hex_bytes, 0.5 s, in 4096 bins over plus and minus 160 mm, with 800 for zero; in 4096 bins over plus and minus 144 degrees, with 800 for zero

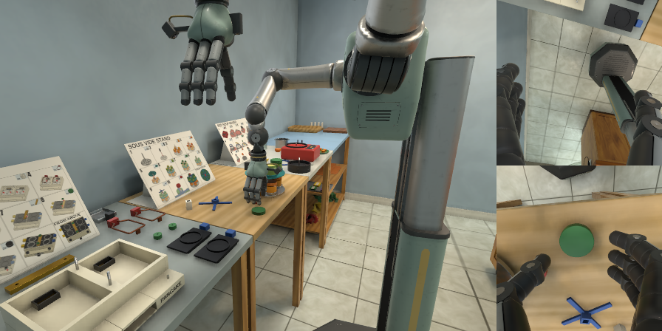R 32 394 967, 0 100 0, -47 0 -88, 67, tips 0 -43 145, 23 42 147, 0 42 147, -23 42 147. L -60 5 520, 0 100 0, 31 0 95, 126, tips 0 76 145, 23 -74 147, 0 -74 147, -23 -74 147. Base. Camera 466, -1 27 96, 100 2 0

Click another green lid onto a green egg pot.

7CA7DBA987FC7FE800787800800800800800800800800800800800800800800800800800800000800800800800800800800800800800800800800800800
